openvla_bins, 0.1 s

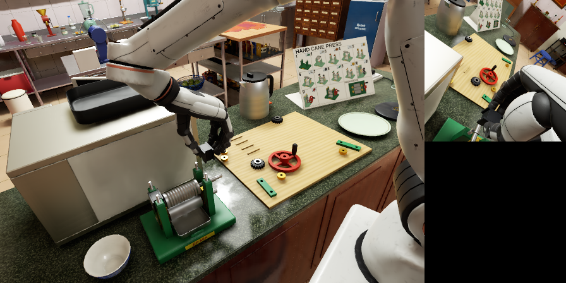R -22 11 686, 9 82 57, 86 -35 37, 24, tips 21 46 176, 29 91 178, 5 91 178, -18 85 173, -39 88 155. Base. Camera 626, -9 -82 -56

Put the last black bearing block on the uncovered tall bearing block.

125 132 126 128 128 128 17 127 127 128 128 128 128 128 128 128 128 128 128 128 128 128 128 128 128
